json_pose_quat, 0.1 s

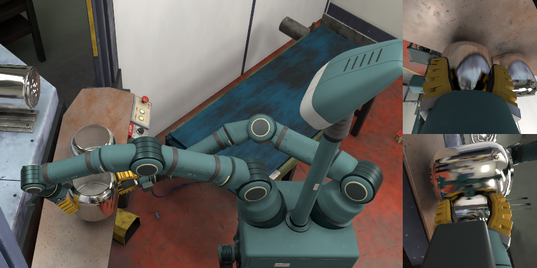R 118 612 394, -37 93 1, -9 -5 99, 63. L 44 765 413, 26 -36 -90, 90 42 9, 65. Camera -855 436 1812, 65 -6 -76, -2 -100 6
{"right": {"position": [0.118, 0.612, 0.394], "rotation": [0.097, 0.168, -0.683, -0.704], "gripper": 0.063}, "left": {"position": [0.044, 0.765, 0.413], "rotation": [0.211, 0.533, 0.816, -0.080], "gripper": 0.065}}

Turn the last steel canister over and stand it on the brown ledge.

{"right": {"position": [0.121, 0.642, 0.384], "rotation": [0.104, 0.121, -0.695, -0.701], "gripper": 0.058}, "left": {"position": [0.055, 0.777, 0.398], "rotation": [0.169, 0.517, 0.834, -0.090], "gripper": 0.060}}
